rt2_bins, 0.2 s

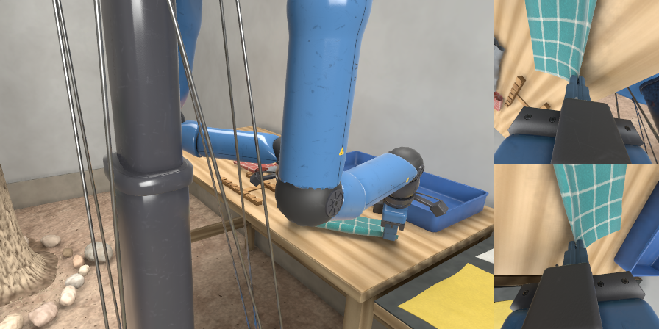R 431 -118 33, 31 22 -92, 77 51 39, 3. L 293 83 33, 33 22 -92, -76 -51 -40, 3. Base. Camera -299 -580 478, 52 79 -32, 84 -55 1

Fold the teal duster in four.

0 123 125 123 131 124 128 240 122 125 123 130 125 128 241 128 128 128
